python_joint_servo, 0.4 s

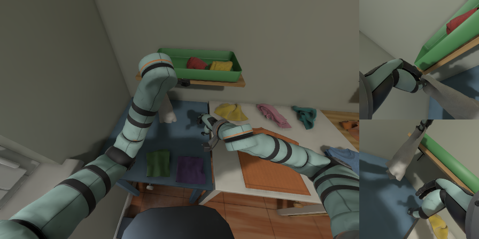R joints 42 51 -42 138 47 -95 92, 453 -115 942, 29 16 -95, 93 21 32, 35, tips 13 15 104, 18 63 105, 3 64 105. L joints 62 -1 -18 107 29 -140 88, 564 59 1090, 39 10 -92, -88 -24 -40, 0, tips 14 -35 103, 19 -47 105, 4 -46 104. Torso joints 232. Base. Head -3 41. Camera 149 -6 1353, 65 -4 -76, -5 -100 1
right.servo_j([0.727, 0.894, -0.729, 2.406, 0.817, -1.652, 1.608])
right.gripper.move(0.035)
right.move_thumb(0.013, 0.015, 0.104)
right.move_index(0.018, 0.063, 0.105)
right.move_middle(0.003, 0.064, 0.105)
left.servo_j([1.075, -0.010, -0.312, 1.863, 0.498, -2.445, 1.527])
left.gripper.move(0.000)
left.move_thumb(0.014, -0.035, 0.103)
left.move_index(0.019, -0.047, 0.105)
left.move_middle(0.004, -0.046, 0.104)
torso.move(0.232)
base.move(0.000, 0.000, 0.000)
head.move(-0.049, 0.719)

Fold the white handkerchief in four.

right.servo_j([0.727, 0.895, -0.729, 2.406, 0.817, -1.652, 1.608])
right.move_thumb(0.012, 0.015, 0.104)
right.move_index(0.018, 0.064, 0.105)
right.move_middle(0.003, 0.063, 0.105)
left.servo_j([1.078, -0.009, -0.313, 1.867, 0.498, -2.442, 1.524])
left.move_thumb(0.014, -0.049, 0.097)
left.move_index(0.017, -0.037, 0.101)
left.move_middle(0.003, -0.043, 0.103)
